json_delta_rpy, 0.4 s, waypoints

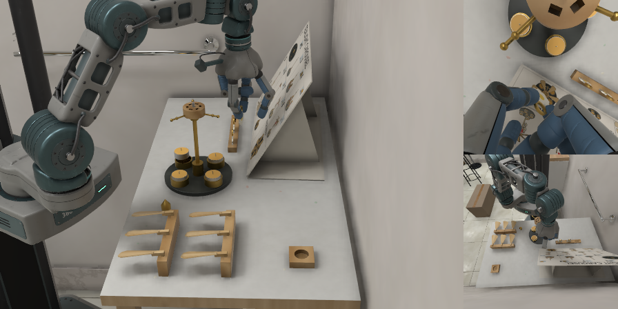R 388 379 169, 1 1 -100, -23 97 0, 13, tips 0 -16 157, -23 0 98, 0 16 157, -51 0 158. Base. Camera 1058 -693 803, -47 72 -52, 85 53 -3

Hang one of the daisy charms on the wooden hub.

{"arm": {"position": {"x": 16.0, "y": -71.4, "z": 19.2}, "rotation": {"roll": -0.2, "pitch": -0.1, "yaw": -4.2}, "grip": 0.00, "thumb": {"thumb_x": 0.0, "thumb_y": 6.9, "thumb_z": -3.4}, "index": {"index_x": 0.1, "index_y": 0.0, "index_z": 0.0}, "middle": {"middle_x": 0.0, "middle_y": -11.5, "middle_z": -6.0}, "ring": {"ring_x": -0.4, "ring_y": 0.0, "ring_z": 0.0}}, "base": {"forward": 0.1, "left": 0.0, "turn_left": 0.0}}
